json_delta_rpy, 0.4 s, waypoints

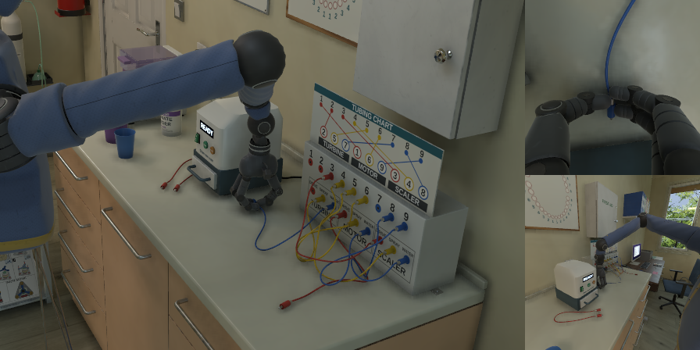R 745 -13 908, -1 1 -100, -100 7 1, 0, tips 0 -13 158, 15 4 160, -15 13 159. Base. Camera 79 -1747 1909, 33 84 -44, 94 -34 5

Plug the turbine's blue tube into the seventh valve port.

{"arm": {"position": {"x": -23.5, "y": -27.9, "z": 129.5}, "rotation": {"roll": -0.1, "pitch": -0.1, "yaw": -6.5}, "thumb": {"thumb_x": 0.0, "thumb_y": 12.2, "thumb_z": -8.1}, "index": {"index_x": 0.0, "index_y": -9.4, "index_z": -7.1}, "middle": {"middle_x": 0.0, "middle_y": -11.3, "middle_z": -5.9}}}
